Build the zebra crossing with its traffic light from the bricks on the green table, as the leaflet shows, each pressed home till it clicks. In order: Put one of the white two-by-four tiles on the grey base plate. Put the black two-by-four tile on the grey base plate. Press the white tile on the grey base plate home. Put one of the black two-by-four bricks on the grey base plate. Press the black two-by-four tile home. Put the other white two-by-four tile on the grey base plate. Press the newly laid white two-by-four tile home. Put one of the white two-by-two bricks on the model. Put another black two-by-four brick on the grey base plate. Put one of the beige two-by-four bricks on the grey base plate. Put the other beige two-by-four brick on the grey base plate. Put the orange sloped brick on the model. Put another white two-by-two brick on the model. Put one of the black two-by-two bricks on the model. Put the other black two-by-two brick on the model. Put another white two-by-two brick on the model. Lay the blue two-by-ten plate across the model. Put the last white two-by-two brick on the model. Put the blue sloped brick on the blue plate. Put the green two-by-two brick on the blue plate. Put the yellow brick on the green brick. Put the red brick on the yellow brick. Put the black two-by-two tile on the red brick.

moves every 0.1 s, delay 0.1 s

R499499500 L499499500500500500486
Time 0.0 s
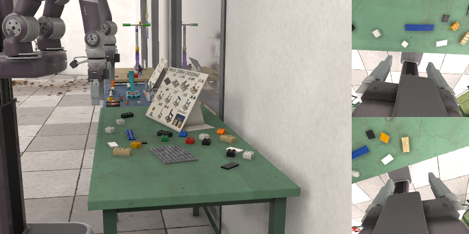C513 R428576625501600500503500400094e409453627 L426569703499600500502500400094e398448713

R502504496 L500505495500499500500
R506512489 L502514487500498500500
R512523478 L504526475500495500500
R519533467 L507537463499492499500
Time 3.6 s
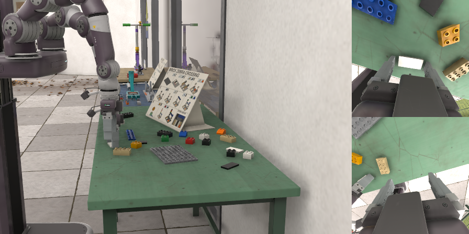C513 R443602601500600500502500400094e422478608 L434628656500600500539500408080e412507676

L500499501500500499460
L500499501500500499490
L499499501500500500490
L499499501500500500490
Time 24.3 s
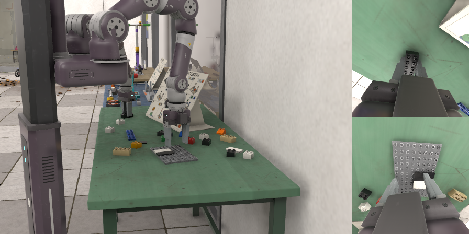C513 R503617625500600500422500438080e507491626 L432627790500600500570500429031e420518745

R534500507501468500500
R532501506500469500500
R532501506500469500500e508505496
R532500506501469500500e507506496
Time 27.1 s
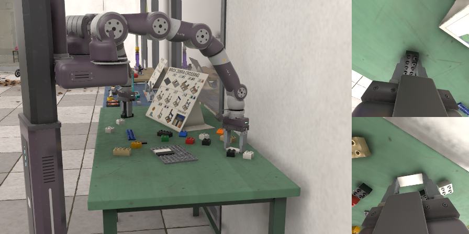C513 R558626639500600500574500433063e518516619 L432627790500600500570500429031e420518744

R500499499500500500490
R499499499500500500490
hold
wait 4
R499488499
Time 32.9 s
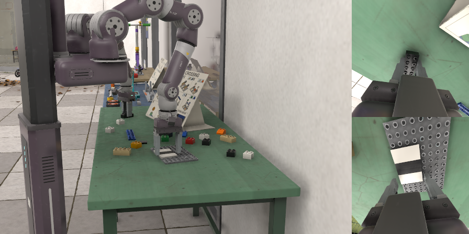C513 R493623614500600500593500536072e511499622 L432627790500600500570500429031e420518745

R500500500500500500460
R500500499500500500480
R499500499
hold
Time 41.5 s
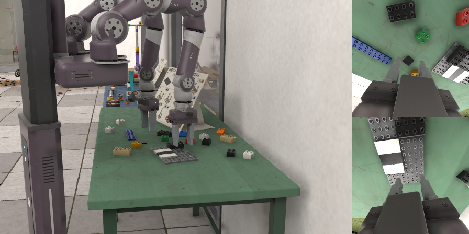C513 R506614617500600500590500544048e513488616 L468614670500600499562499421049e474487668

R486499558501489500500 L449505546501484500500
R486499557501488500500 L449505546501484500500
R487499557501488500500 L449505546501485501500
R487500557500488500500 L449505546501486501500
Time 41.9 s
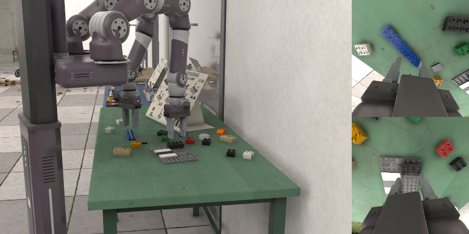C513 R500614643500600500581500559048e500487637 L446616690500600499578499438049e468492696

R487499557501488500500 L451504544502487501500
R486499556501488500500 L454504541502489501500e438507563
R486500557501489500500 L463503531501492501500
R487501557501490500500 L475502521501495501500
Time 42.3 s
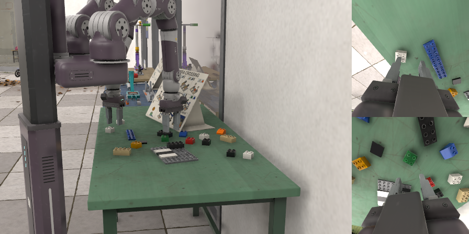C513 R494614668500600499569500572048e487489650 L426618708501600499588499453049e443496728

R489503554501490500500 L488501510
R490506549501492500500 L496500502501499501500
R492509536501494501500
R495510521501496501500
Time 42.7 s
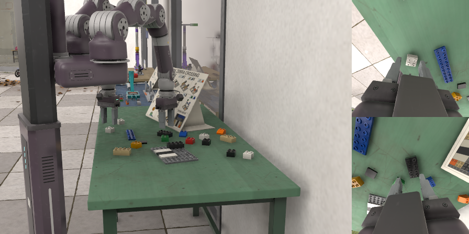C513 R488616691500600499559501580048e477497658 L421619712500600500590500456049e432496735

R498507509
L500499499
hold
hold
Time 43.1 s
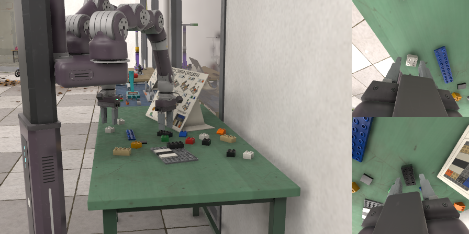C513 R487619695499600500557501582048e475503660 L422619712500600500590500456049e433496735

hold
hold
R500499498
R501499498 L500499498
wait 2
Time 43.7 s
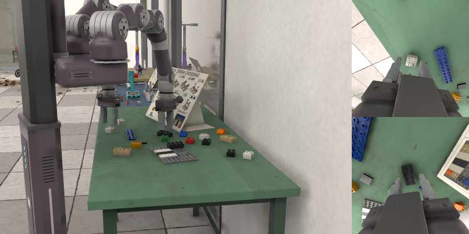C513 R487619694499600500557500582048e476503660 L422619712500600500590500456049e433496735

hold
R497506498500499499500 L500506495
R494512497 L500512491
R496514497 L500516493
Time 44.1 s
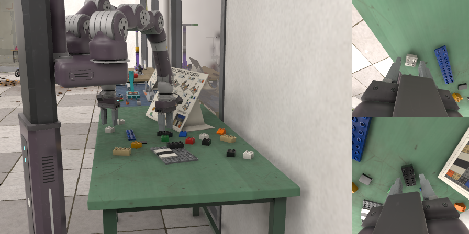C513 R486621694500600500557500582048e475504660 L422621711499600500590500456049e433498734

R499512499 L500516497
R500507499 L500509498
R500502499501499500460 L500502499501501499460
R500500499501499500460 L500499499501501499460
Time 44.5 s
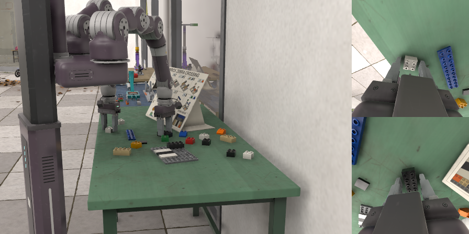C513 R486625694500600500556500583048e475508660 L422626710500600500590500456047e435505734

R499499499500500500460 L499499499500500500468
R499499499500500500490
R500497499500500500490
R501487498500501500490
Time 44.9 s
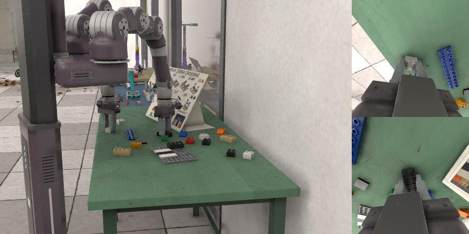C513 R486625694500600500556500583031e475508660 L422626710500600500589500455031e434505734

R502476494500504500500 L500499499
R510472479500515500500
R520474463500527500500
R524483456499533500500
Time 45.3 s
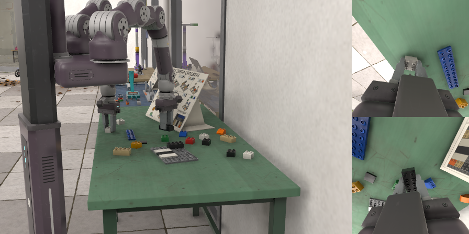C513 R489616688500600501569499573031e477499658 L422626710500600500589500455031e434505734

R524492455499535500500
R522497456499534500500
R519498457499534500500
R517499457499535500500
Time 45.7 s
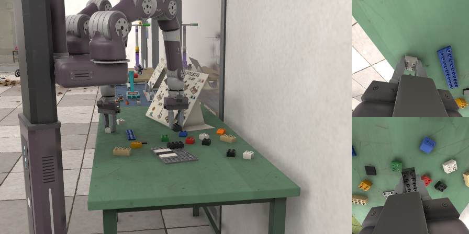C513 R500612669500600500596500529031e487490650 L422626710500600500589500455031e434505734

R514500458499535499500
R512499458500535499500
R510499457500535500500
R508499455499535500500
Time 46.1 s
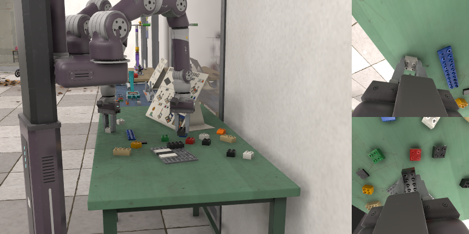C513 R507612651500600501597500476031e497487641 L422626710500600500589500455031e434505734

R506499455499534500500
R503500453500534500500
R502501450500535500500
R501506448500534500500
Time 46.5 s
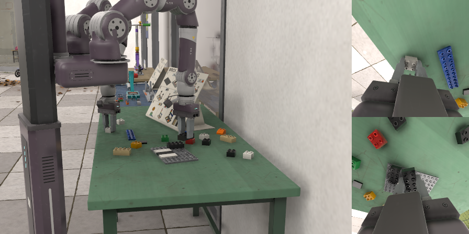C513 R510612631500600500571500430031e505486629 L422626710500600500589500455031e434505734

R501512450499531500500
R500517464499522500500
R500519482499513500500
R499513493
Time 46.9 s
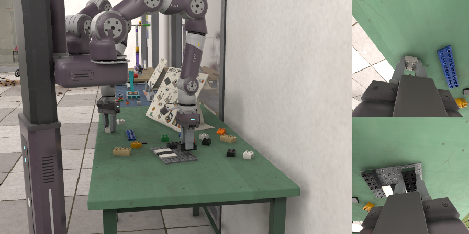C513 R511618613499600500538500408031e514491614 L422626710500600500589500455031e434505734

R499504498500501499500
hold
hold
R499503500
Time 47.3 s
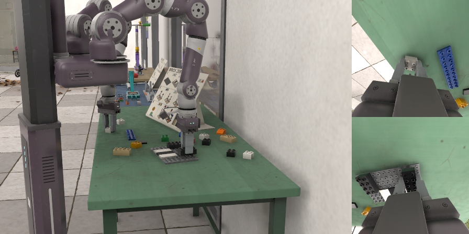C513 R511620612500600500535500406031e515494612 L422626710500600500589500455031e434505734

R499506500
R500505500
R501503500
R501502500
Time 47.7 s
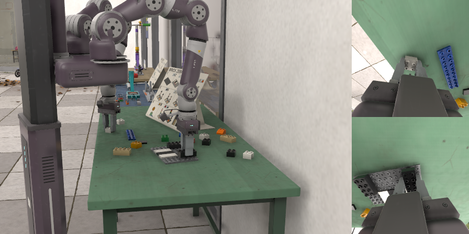C513 R511623612500600500535500407031e515496613 L422626710500600500589500455031e434505734

hold
hold
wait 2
R499503499
R499506499
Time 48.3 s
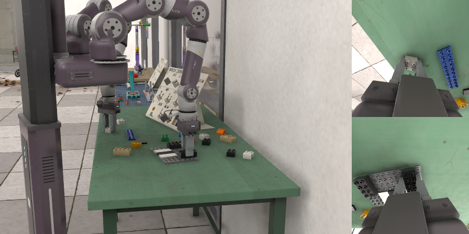C513 R511623612500600500536500407031e515497613 L422626710500600500589500455031e434505734

R499508499
R499510499
R499509499
R499509499
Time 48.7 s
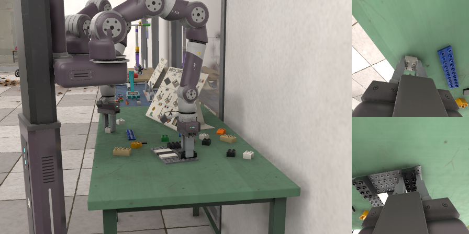C513 R511624612501600500536500407031e516498613 L422626710500600500589500455031e434505734

hold
hold
R499504499 L501487499
R499500499500500501518 L501475499
R499499499 L500472499
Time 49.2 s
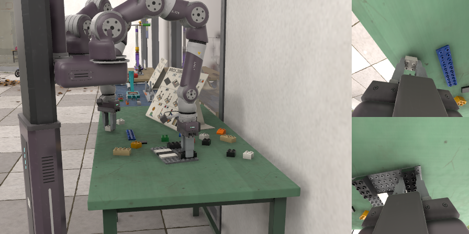C513 R511624612501600500536500407031e516498613 L422623710500600500589500455031e434503734

L499475499
L498484498
R499497499
R500488499
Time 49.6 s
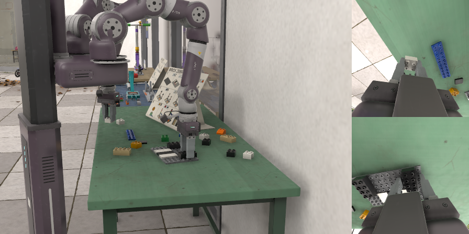C513 R511624612500600500536500407049e516498613 L422614710500600500589500455031e434492733

R504479498500502500500 L500500500
R519475489500510500500
R535478480500519500500
R545488474500526500500
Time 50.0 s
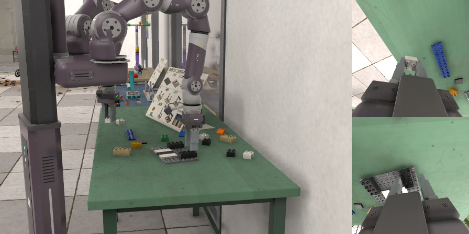C513 R517615609500600500525500403049e516490609 L422615710500600500589500455031e434492733

R550498471500530500500
R550504471500532500500
R549506472499533499500
R549506472499533499500
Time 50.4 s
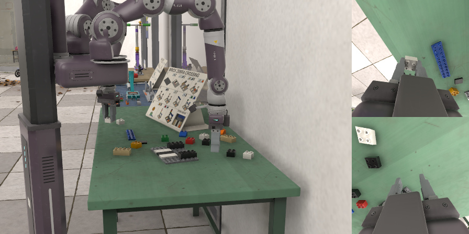C513 R539614597499600500480500402049e520490595 L422614710500600500589500455031e434492733

R549506471499532499500
R549507471499530499500
R547507473500526499500
R536505479500519499500
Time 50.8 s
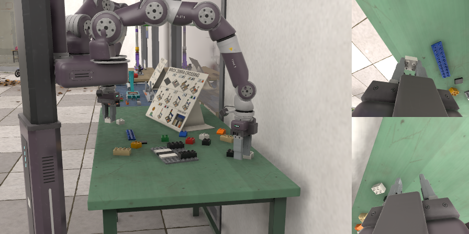C513 R561617585499600500438500422049e524499585 L422614710500600500589500455031e434492733

R523503486499511499500
R511501494499505499500
R503500499
hold
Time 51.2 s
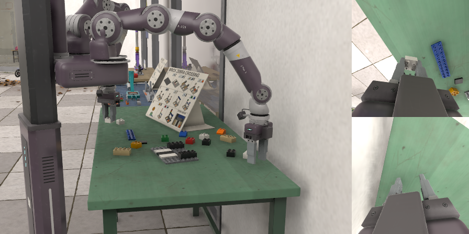C513 R570619580499600500427499432049e525508581 L422614710500600500589500455031e434492733

R500499500
hold
hold
R499499501
L498500501
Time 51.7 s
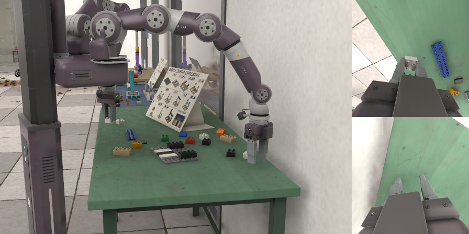C513 R570619580500600500427500432049e525508581 L422614710500600500589500455031e434492733

hold
hold
hold
B501502500
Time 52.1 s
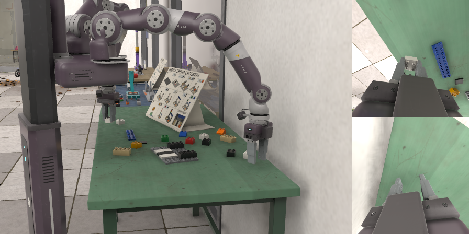C513 R570619580500600500427500432049e525508582 L422615710500600500589500455031e433492733

B503509500
B507519500
B510528500
B513537501
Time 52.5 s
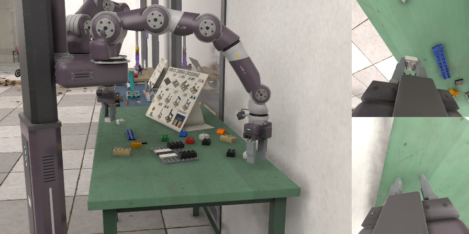C513 R569619584500600500427500432049e525508586 L421614713500600501589500455031e433492737

B516544501
B519550501
B520555501
B521560501
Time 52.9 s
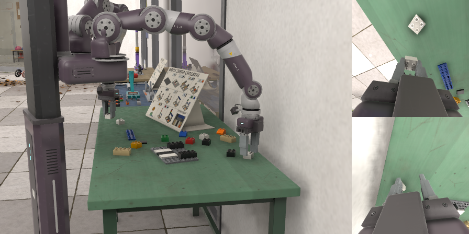C513 R566619605500600500427500432049e522508606 L418615734500600500590500456031e429492757

B523562501
B523562501
B522561501
B521558501
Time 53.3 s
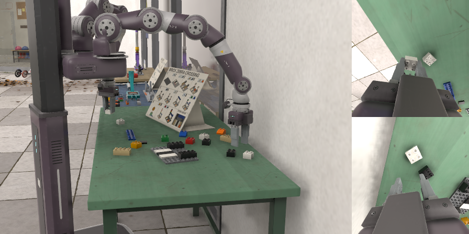C513 R562619634500600500427500431049e517508635 L413615763500600500590500456031e424492786

B520555501
B518550500
B516542500
B513534501
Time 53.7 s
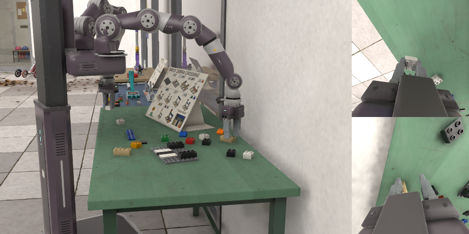C513 R558619660500600499427500431049e513508661 L409615789500600500590500456031e420492812

B509526501
B506517500
R499500498
hold
